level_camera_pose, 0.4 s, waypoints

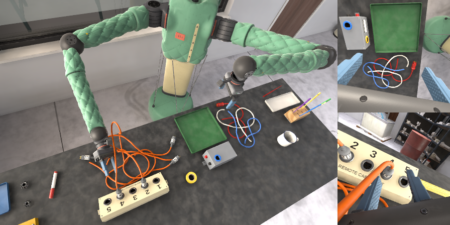R -178 995 220, 42 18 -89, -65 -62 -43, 46. L 366 732 542, 0 100 0, -16 0 99, 110. Camera 1986, 10 86 50, 99 -11 0
R455749305542518411435438457046 L591683385500600500484500599110

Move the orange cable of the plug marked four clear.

R458744315546522414481408466046
